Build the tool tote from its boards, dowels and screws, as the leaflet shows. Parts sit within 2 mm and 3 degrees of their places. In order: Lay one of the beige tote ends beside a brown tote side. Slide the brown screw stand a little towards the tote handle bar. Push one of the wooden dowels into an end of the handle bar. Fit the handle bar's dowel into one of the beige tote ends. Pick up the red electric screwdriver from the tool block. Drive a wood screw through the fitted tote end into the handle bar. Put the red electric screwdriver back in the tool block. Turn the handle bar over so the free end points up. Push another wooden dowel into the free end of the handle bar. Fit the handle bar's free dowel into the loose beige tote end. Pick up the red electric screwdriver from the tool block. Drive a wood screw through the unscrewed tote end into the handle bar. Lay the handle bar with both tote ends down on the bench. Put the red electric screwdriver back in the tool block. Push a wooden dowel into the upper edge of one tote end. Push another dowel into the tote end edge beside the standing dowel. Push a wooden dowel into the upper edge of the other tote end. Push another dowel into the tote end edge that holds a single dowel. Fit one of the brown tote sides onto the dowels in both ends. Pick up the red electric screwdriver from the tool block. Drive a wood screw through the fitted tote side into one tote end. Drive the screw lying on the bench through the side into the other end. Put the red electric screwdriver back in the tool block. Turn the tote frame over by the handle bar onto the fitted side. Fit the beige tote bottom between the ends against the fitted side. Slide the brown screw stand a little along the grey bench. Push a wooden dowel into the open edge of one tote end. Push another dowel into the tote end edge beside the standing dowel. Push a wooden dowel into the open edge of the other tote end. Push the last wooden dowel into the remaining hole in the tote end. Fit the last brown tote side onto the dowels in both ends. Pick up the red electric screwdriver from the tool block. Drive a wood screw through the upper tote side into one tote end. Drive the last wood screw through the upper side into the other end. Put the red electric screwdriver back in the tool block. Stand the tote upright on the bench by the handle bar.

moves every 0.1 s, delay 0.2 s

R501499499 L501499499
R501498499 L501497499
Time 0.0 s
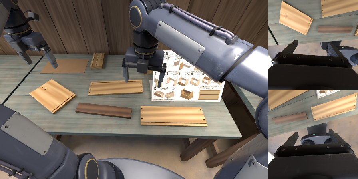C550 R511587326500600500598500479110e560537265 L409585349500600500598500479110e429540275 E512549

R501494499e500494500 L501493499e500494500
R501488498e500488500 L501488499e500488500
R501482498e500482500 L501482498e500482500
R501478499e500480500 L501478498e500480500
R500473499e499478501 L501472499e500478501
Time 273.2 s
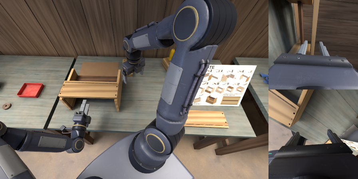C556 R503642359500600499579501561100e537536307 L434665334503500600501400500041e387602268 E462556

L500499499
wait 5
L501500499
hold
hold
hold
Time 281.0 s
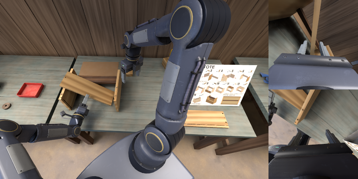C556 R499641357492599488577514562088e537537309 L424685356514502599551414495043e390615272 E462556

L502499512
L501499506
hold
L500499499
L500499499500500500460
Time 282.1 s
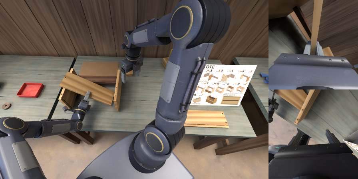C556 R499641357492599488577514562088e536537309 L425685362515502599551414494016e391615274 E462556

hold
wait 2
R500499499500500500460 L500490496
R500499499500500500460 L499480494
R500499498500500500460 L498468496
L498463500502499498500
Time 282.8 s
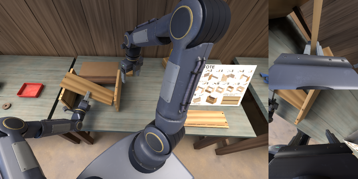C556 R499641357492599488577514562088e536537309 L425683361514504599551414496016e391611273 E462556

R500499499500500500470 L494458508501498494500e498472494
R500499499 L490455515500498490500e499470493
L489456515501498488500e499474492
L492463510501497487500
L496472504501497487500
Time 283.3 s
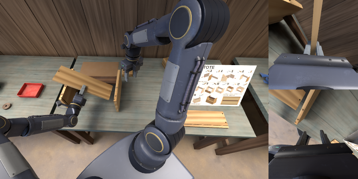C556 R498642357492599488577514562047e536538310 L421664365512503599542409498016e389596269 E462556

L500480497501497488500
L506491488500497488500
R499500499501500500487 L510496482501497488500
R493503497502500499500 L517504473501498488500
R484506496503500498484 L521509465501498488500
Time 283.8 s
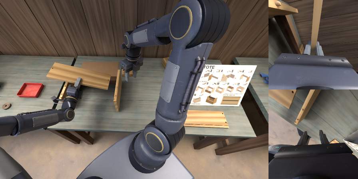C556 R499641357492599488577514562042e536537309 L421653365507502600522402500016e388592266 E462556

R475510494503500498500 L522511462501498489500
R471512494504500498491 L519511467501499492500
R473511494504500498500 L513512479501500496500
R475509495503500498495 L507513489501500498500
R476509495503500498500 L502508497
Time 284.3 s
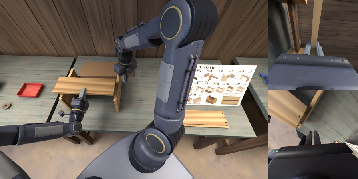C556 R488646356496600494577508563002e528538312 L431659347503501600501400501016e384601264 E462556

R475510495504500498500 L501502499
R479508495503500498500
R485506497503500498500
R493502498
R498500498
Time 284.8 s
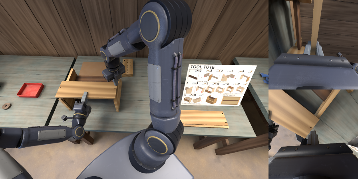C556 R475651354500600499578501563000e518540314 L432662346503501600500400501016e384604264 E462556

hold
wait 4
R501500500
hold
hold
R501499499
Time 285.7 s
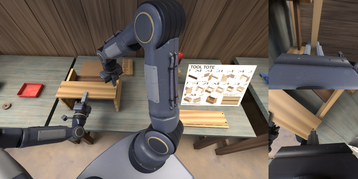C556 R474652353500600500577500563000e517540314 L432662346503501600500400501016e384603264 E462556

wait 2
L501502499502500500500
L502505499
L501506499502500500500
L501504499
L500503499
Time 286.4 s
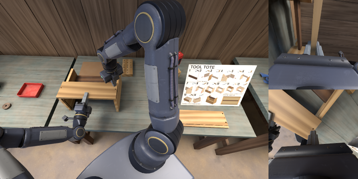C556 R474652354500600500578500563000e517540314 L433664346503499600500400499016e384606265 E462556

L500502499
L500501499
hold
hold
hold
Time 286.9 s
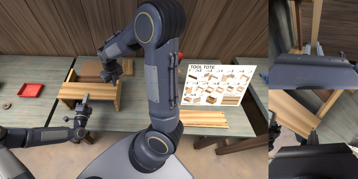C556 R474652354500600500578500563000e517540314 L433666346503499600500400499016e384608265 E462556

hold
L500499499501500500500
hold
hold
hold
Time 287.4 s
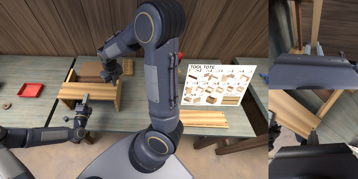C556 R474652354500600500578500563000e517540314 L432666346503499600500400499016e384608265 E462556

L501499499500500500518
hold
hold
hold
hold
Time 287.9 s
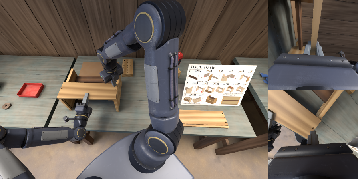C556 R474652354500600500578500563000e517540314 L433666346503499600500400499016e384608265 E462556

hold
hold
hold
R501505499 L500500488
R501512499 L499501475
R500514499 L499500468499500500500
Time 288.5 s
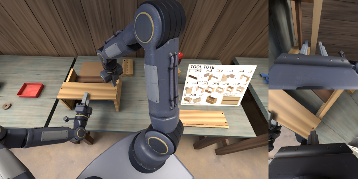C556 R474653354500600500578500563000e517541314 L433666344503499600500400499034e383608265 E462556

R500512498 L499497468499500501497
R500507498 L496491476495500504500
R501502499 L494484488491501508500
L492479499487501510497
L491479505486501511493
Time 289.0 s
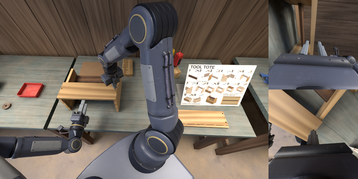C556 R474658354500600500578500563000e514542317 L431663331503507600506400506031e380599258 E462556

L490481508485502511500
L488483509485503511496
L487487509485503511500
L486490509485504511497
L486491510486504511500
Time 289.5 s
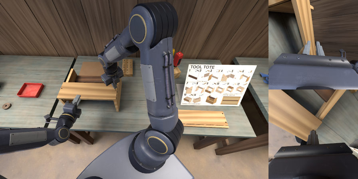C556 R474658354500600500578500563000e514542317 L424654336503534594526409532020e389569252 E462556

L486494510486504510496
L486496510486505509500
L485497510485506509497
L486499509486506509500
L486500509486506509500
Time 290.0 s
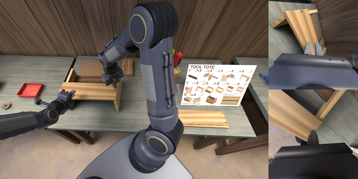C556 R474658354500600500578500563000e514542317 L416651341503557582545426550010e401555248 E462556

L486501509485507509500
L486502508485507508497
L485503508485508508500
L485504507485509508495
L485504508485509507500
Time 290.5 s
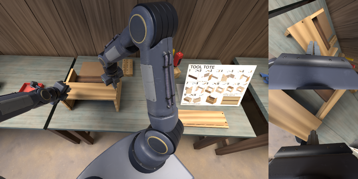C556 R474658354500600500578500563000e514542317 L409652347502577563562449560003e409552253 E462556

L485504508485509506500
L485504508485509506500
L486504508486509506500
L487504507486509505500
L487503506486509504500
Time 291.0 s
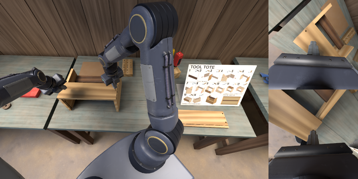C556 R474658354500600500578500563000e514542317 L401655351501592540577474558000e411558263 E462556

L488502506486510503500
L489501505486510503500
L488501505484511503500
L489500504484512503500
L492504503487509501500
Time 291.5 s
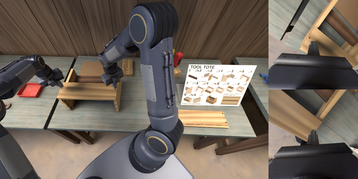C556 R474658354500600500578500563000e515542317 L394656355500599513588493546000e412571275 E462556

L495507501492505501500
L498506499
L500501498499501500500
L500499498
hold
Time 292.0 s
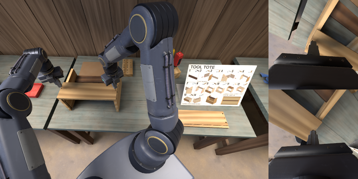C556 R475658353500600500578500563000e515542316 L391658356500600500592500538000e413583282 E462556

hold
hold
R500506499 L501506499
R499513498 L501513498
R500513498 L500514498
R500509499 L500510498
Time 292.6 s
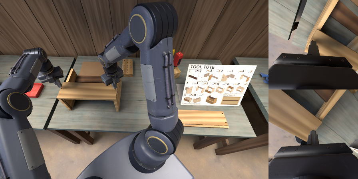C556 R474659354500600500578500563000e514543317 L391659356500600500593500538000e413583283 E462556

R501507499 L500509499
R500508499 L500511499
R500510499 L500514499
R500512499 L500518499
R500515499 L500522499
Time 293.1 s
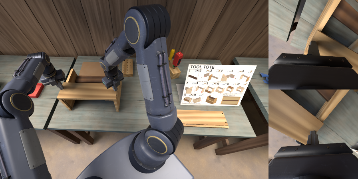C556 R474665354500600500578500563000e510545320 L391665357500600500592500538000e412586284 E462556

R500517499 L500525499
R500516499
L500525499499500500500
hold
hold
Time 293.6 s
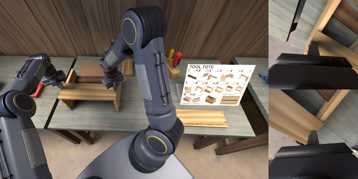C556 R473666355500600501577499563000e509546322 L390666358499600501592500538000e412587286 E462556

R500505499 L500513499
R501493500 L500501498
R507483502 L500488495
R516476504 L499476489500499500500
R528482507 L499475478501498500500
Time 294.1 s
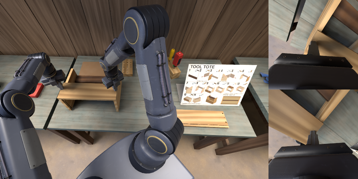C557 R475662354501600500578500563000e513544318 L391664355500600499592500538000e413584283 E462556

R538490512 L496484466501497500500
R548494517 L492490452500496500500
R555494520500502500500 L491490443500495500500e487458458
R561493523500510500500 L491488436500495500500e488459452
R561492522500517500500 L492488435500496500500
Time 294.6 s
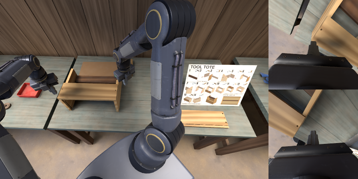C557 R497657362500600500578500562000e527541317 L388656336499600500590500544000e408564267 E462556

R561492523500521500500 L491489436499496500500
R559493522500523500500 L492490442499496500500
R557494522501523500500 L493492452500497500500
R555494520500522499500 L494493458500497499500
R545495516500518499500 L494492457499497499500
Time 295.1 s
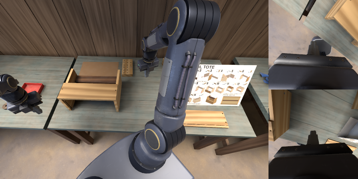C556 R529653375499600500596501529000e538541317 L384650306499600501587500550000e407548243 E462556

R538496513500516500500 L492491449499496500500
R541495514501518500500 L491489441500496500500
R549494518501520500500 L491488436500495500500
R554493520500522500500 L492489441500495500500
R559493522500524500500 L492491448499496500500
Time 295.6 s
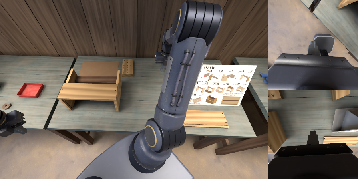C556 R552650384499600500600501495000e542545322 L379645278499600501583500556000e410540222 E462556

R560493523500524500500 L494493461499497500500
R559493522500522499500 L496495474500498500500
R556494521501516499500 L498498486500498500500
R549494518501508500500
R536496513 L500500499
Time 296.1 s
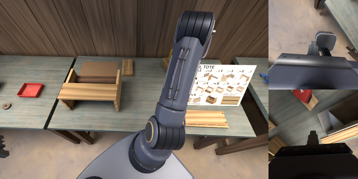C556 R583647396500600500590500457000e548556334 L376642260499600501579500561000e416537210 E462556

R524497508
R511498503
hold
hold
hold
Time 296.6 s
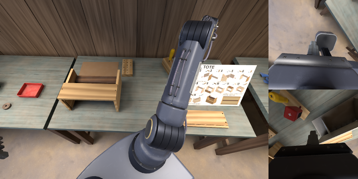C556 R595646400499600500589501455000e554563338 L376642260499600501579500561000e416537210 E462556

R500499498500501500500
B504499500
B516495500
B531490500
B542487499
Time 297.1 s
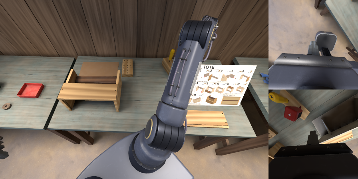C556 R594645401499600500589501454000e553563339 L376641261499600501579500561000e415537211 E462556

B545486499
B539488499
B529491500
hold
hold
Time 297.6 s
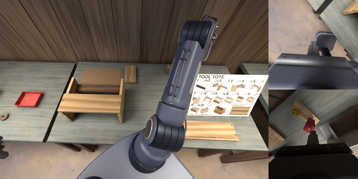C557 R595646399499600500589500455000e554563336 L377642260499600500579501561000e416537208 E462556

hold
hold
hold
R499500501
hold
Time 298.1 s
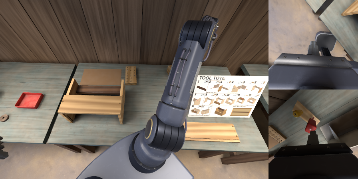C556 R595646400499600500589501455000e554563338 L376642260499600501579500561000e416537210 E462556

hold
hold
hold
R499499499500495500513
R499498499500489500527
R499498500500486500500
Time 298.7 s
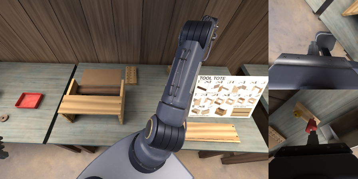C556 R595646400499600500589501455000e554563338 L376642260499600501579500561000e416537210 E462556

R499498500501485500540
R499499500500485500500
R499498500500485500537
R498498500500485500500
R498498500501486500519
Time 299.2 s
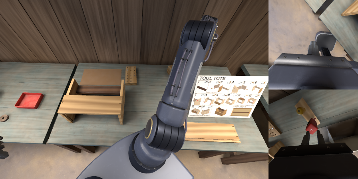C556 R594645401499600500598501480039e555563337 L376642260499600501579500561000e416537210 E462556

R498498500500485500500
R499498500500485500500
R499498500500485500500
R499498500500486500500
R499498500500486500500
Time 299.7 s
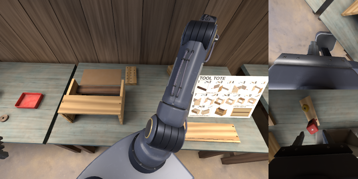C556 R593645402499600500600501508065e556563337 L376642260499600501579500561000e416537210 E462556

R499500499501486500500
R499506499501490500500
R499511499500495500500
R500509499
hold
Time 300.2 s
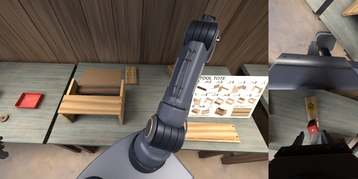C556 R593646402499600500596500529065e556563337 L376642260499600501579500561000e416537210 E462556

R500499498
hold
R500499499
hold
hold
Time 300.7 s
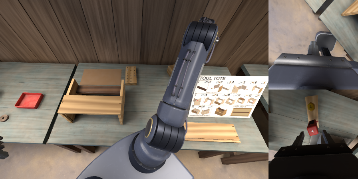C556 R593648402499600500595501530065e557564337 L376642260499600501579500561000e416537210 E462556

hold
hold
hold
R499498498
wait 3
R500511499501496499500
R499523498501492499500
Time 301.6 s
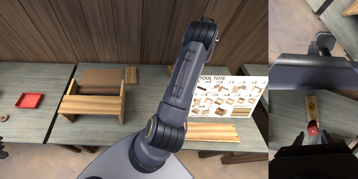C556 R593648402499600500595501530065e556564337 L376642260499600501579500561000e416537210 E462556

R499535498501489499500
R500538498501488499500
R500537498501489499500
R499531499501492499500
R499524499501495499500
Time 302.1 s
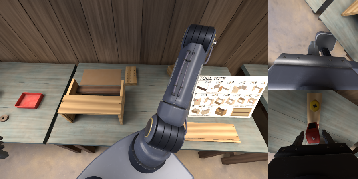C556 R593663401501600501589499545065e558568340 L376642260499600501579500561000e416537210 E462556

R500516499
R500508498
R500502499
hold
R500499499500500500460
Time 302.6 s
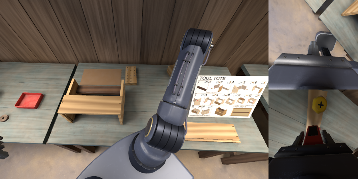C556 R592673402502600502586497551065e559573342 L376642260499600501579500561000e416537210 E462556

R500499498500500500460
R500499498500500500460
R500499499500501500460
R500499499500500500460
R500499499501500500490
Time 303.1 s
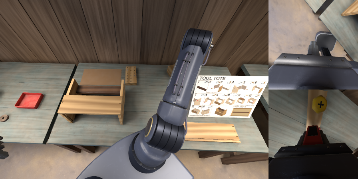C556 R592673402502600502586497550042e559573342 L376642260499600501579500561000e416537210 E462556

R500499499501500500490
R500499499500500500490
hold
hold
hold
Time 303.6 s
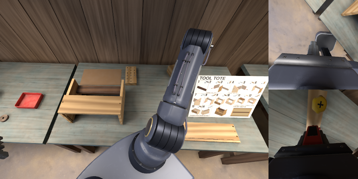C556 R592673402502600502586497550042e559573342 L376642260499600501579500561000e416537210 E462556

hold
R499487499
R499476499
R499466498
R500463498
R500463498
R499465498
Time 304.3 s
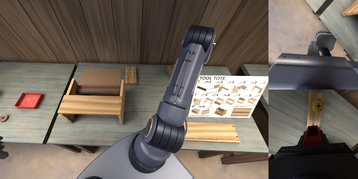C556 R592662401502600502586497550042e558567339 L376642260499600501579500561000e416537209 E462556

R493469500
R486475502
R475486505
R464495508501500501500
R451501511
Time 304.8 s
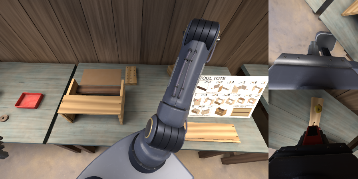C556 R587649403502600502586497550042e554561335 L376642260499600501579500561000e416537210 E462556

R444502512
R440502513
R440501514500500501500
R439501514
R442501513
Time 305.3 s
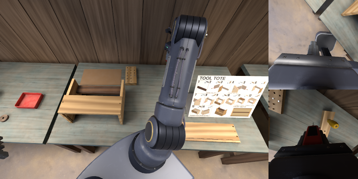C556 R558650410501600503586498550042e543560338 L377642260499600501579500561000e416537210 E462556

R449501511
R460500509
R461500509501500501500
R458501509e477510508
R451501511e472513509
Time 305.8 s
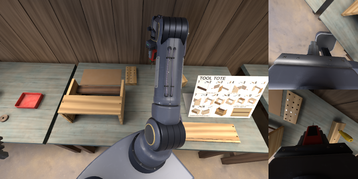C556 R532652416500600503587498550042e532563342 L377642260499600501579500561000e416537209 E462556

R443501513
R440501514501500501500
R441502514
R447502512
R454503510
